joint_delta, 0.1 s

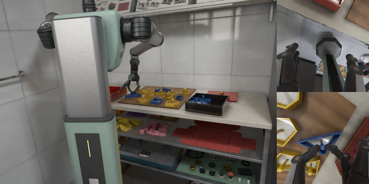R joints 81 14 -104 63 -67 5 40, 609 -73 61, -2 13 -99, -16 98 13, 11, tips 0 -16 145, 23 100 131, 0 12 146, -23 101 131. L joints 113 28 -127 133 -58 -1 -85, 371 136 165, 0 0 -100, -4 -100 0, 126, tips 0 76 145, 23 -74 147, 0 -74 147, -23 -74 147. Torso joints 785. Base. Camera -952 -377 495, 95 16 -27, 15 -99 -7

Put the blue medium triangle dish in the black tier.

R520513514530478501514489t500505499i500497502m500496498r500494505 L500500500501500500501500 B500500500
